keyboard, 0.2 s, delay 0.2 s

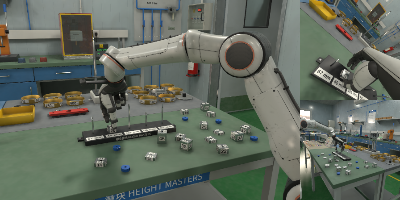R -152 375 946, 11 99 3, -36 1 93, 52, tips 21 31 177, 33 105 178, 10 102 178, -14 56 91, -30 56 84. Base. Camera 1219, 0 29 96, 100 -1 0

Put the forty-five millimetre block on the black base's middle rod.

> d18 r37 s5 e2 j1 x1 index 0 -2 0
